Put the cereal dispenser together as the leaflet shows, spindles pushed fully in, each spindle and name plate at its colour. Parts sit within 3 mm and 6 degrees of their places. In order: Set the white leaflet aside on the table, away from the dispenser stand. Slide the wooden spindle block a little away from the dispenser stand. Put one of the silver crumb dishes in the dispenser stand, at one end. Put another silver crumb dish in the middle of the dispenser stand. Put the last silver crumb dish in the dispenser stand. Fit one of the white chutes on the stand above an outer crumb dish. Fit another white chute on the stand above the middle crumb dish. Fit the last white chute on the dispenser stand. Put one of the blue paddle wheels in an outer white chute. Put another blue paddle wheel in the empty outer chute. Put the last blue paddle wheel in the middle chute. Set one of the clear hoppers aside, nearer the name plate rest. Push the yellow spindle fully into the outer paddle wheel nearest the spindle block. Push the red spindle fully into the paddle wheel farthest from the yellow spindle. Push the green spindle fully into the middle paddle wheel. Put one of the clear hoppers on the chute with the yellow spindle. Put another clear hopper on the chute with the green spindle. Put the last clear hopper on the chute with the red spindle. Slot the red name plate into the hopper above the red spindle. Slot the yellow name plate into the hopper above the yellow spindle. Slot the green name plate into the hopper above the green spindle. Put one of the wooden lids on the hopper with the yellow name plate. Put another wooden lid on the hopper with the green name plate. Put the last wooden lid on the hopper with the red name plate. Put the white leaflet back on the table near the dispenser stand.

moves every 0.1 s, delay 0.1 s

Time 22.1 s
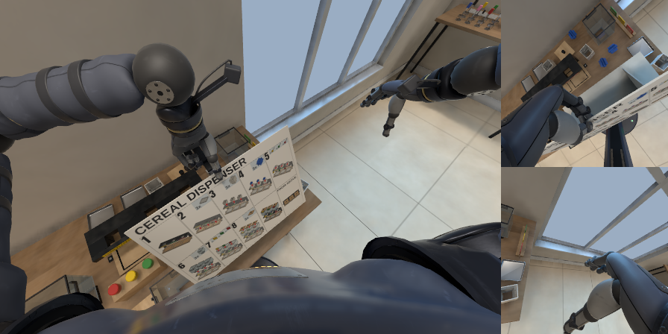C559 R588592346500600500484500599096t515488623i521606624m504606625r487607622l472604602e598483272 L478588296537578450545437437000t515460623i524448624m508448624r491459558l480462554e393548291

L467500488496509497500
L460500486496510496500
L456500483497511496500
L455499479497512496500
L455498479498511495500
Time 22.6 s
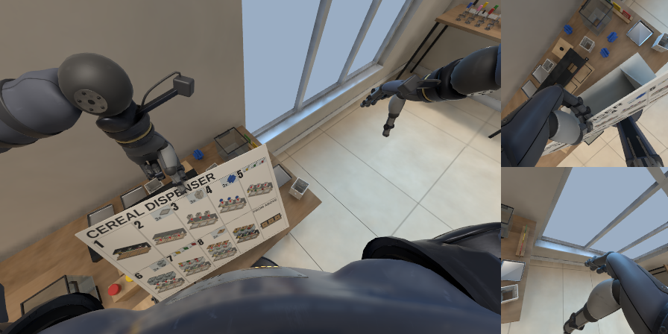C559 R588592346500600500484500599096t515488623i521606624m504606625r487607622l472604602e599483271 L459588288532573440531432433000t515460623i524448624m508447624r491459558l480462554e378551276

L455499480498511495500
L454500481499512495500
L454499481500511496500
L454499481500511496500
L455499480501511496500
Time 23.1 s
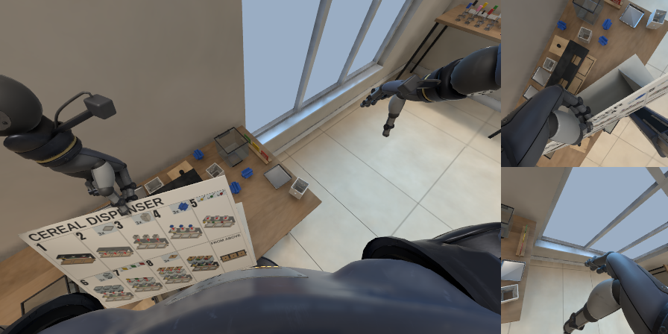C559 R588592346500600500484500599096t515488623i521606624m504606625r487607622l472604602e599483271 L431588276525570433508430429000t516461623i524448624m508448624r491459558l480462554e361550237

L455498480502511496500
L455498480502511496500
L455498480502511497500
L454499480503511498500
L454499481503511498500e509492455
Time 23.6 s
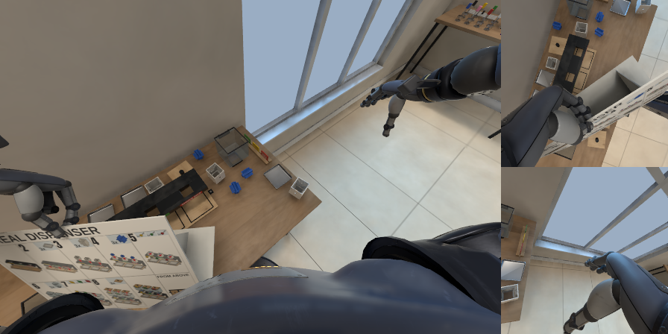C559 R588592346500600500484500599096t515488623i521606624m504606625r487607622l472604602e599483271 L405587265516573433490434426000t516460623i524448624m508448624r491459558l480462554e362543206

L455498480503511498500e511495462
L455498480504511499500e512495466
L455499480504511500500e512495471
L455499480504511501500e511497476
L456499480504512501500
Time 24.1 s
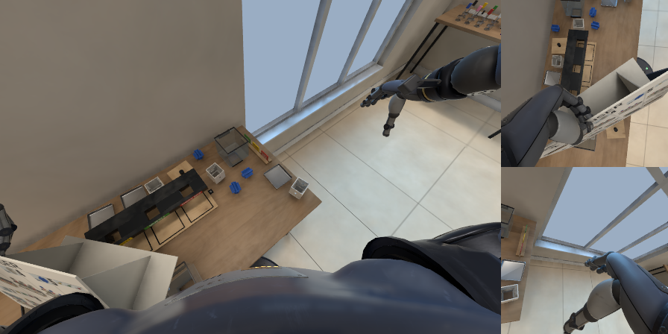C559 R588592346500600500484500599096t515488623i521606624m504606625r487607622l472604602e599484271 L380587254504578437474440424000t516460623i524448624m508448624r491459558l480462554e369541188

L456501480503512502500
L456505480503511503500
L456507480503511503500
L456508480502512504500e506501490
L456509480502512504500e504502494
